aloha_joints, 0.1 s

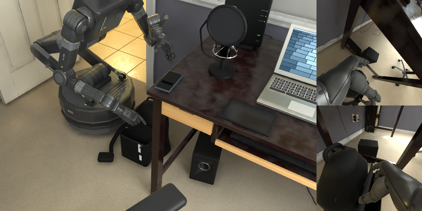R joints 11 14 -3 99 44 -42 -1, 469 -168 301, 0 50 -86, 100 0 0, 62, tips 15 -4 125, 15 102 124, 6 44 70, -10 40 65, -22 40 57. L joints 43 22 -29 143 -161 92 -55, 510 50 637, 35 -85 -39, -65 -52 56, 96, tips 15 12 123, 21 -106 124, 4 -106 125, -13 -107 122, -28 -104 102. Torso joints 16. Camera 1255 -1211 1506, -40 65 -64, 84 54 2
[0.757, 0.381, -0.504, 2.498, -2.818, 1.611, -0.960, 1.00, 0.015, 0.012, 0.123, 0.021, -0.106, 0.124, 0.004, -0.106, 0.125, -0.013, -0.107, 0.122, -0.028, -0.104, 0.102, 0.200, 0.236, -0.047, 1.731, 0.760, -0.739, -0.022, 0.65, 0.015, -0.004, 0.125, 0.015, 0.102, 0.124, 0.006, 0.044, 0.070, -0.010, 0.040, 0.065, -0.022, 0.040, 0.057, 0.016]

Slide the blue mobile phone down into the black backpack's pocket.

[0.755, 0.383, -0.502, 2.499, -2.815, 1.607, -0.961, 1.00, 0.015, 0.012, 0.123, 0.021, -0.106, 0.124, 0.004, -0.106, 0.125, -0.013, -0.107, 0.122, -0.028, -0.104, 0.102, 0.194, 0.244, -0.017, 1.857, 0.667, -0.844, 0.066, 0.64, 0.015, -0.005, 0.124, 0.015, 0.099, 0.126, 0.006, 0.044, 0.075, -0.010, 0.040, 0.066, -0.021, 0.040, 0.058, 0.016]
